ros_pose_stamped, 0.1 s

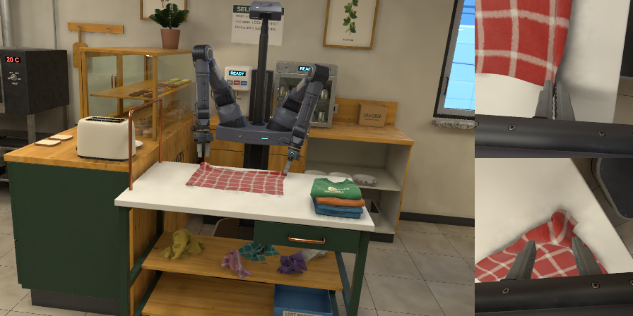R 357 -253 855, 20 10 -97, -83 55 -12, 48. L 361 194 805, 23 -25 -94, -97 2 -24, 3. Base. Camera 2503 169 1452, -96 -11 -27, -13 99 6
right_pose: {position: {x: 0.3574, y: -0.2533, z: 0.8553}, orientation: {x: -0.476, y: 0.872, z: -0.006, w: 0.112}}
right_gripper: {position: 0.0478}
left_pose: {position: {x: 0.3614, y: 0.1938, z: 0.8055}, orientation: {x: 0.678, y: -0.714, z: 0.174, w: 0.002}}
left_gripper: {position: 0.0028}
base: {forward: 0.0000, left: 0.0000, turn_left: 0.000}

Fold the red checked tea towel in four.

right_pose: {position: {x: 0.3790, y: -0.2436, z: 0.8670}, orientation: {x: -0.533, y: 0.841, z: -0.015, w: 0.093}}
right_gripper: {position: 0.0608}
left_pose: {position: {x: 0.3616, y: 0.1937, z: 0.8054}, orientation: {x: 0.678, y: -0.714, z: 0.173, w: 0.003}}
left_gripper: {position: 0.0047}
base: {forward: 0.0000, left: -0.0002, turn_left: 0.000}
